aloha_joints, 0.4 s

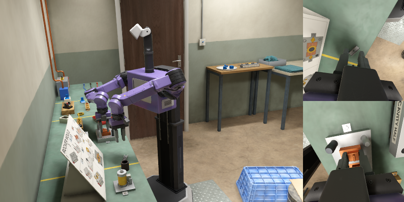R joints 70 23 106 106 -61 -127 57, 442 -18 61, 0 0 -100, 91 -40 0, 30. L joints 135 46 38 111 -44 -79 -36, 489 239 103, 0 0 -100, -97 24 0, 28. Torso joints 733. Base. Camera 1203 1412 755, -60 -74 -31, -77 64 -4
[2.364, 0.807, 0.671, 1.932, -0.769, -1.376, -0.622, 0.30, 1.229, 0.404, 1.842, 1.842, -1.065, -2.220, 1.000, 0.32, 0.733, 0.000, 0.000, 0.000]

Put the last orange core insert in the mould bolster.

[2.368, 0.809, 0.671, 1.934, -0.767, -1.378, -0.621, 0.30, 1.209, 0.400, 1.854, 1.843, -1.074, -2.233, 1.005, 0.00, 0.732, 0.000, 0.000, 0.000]
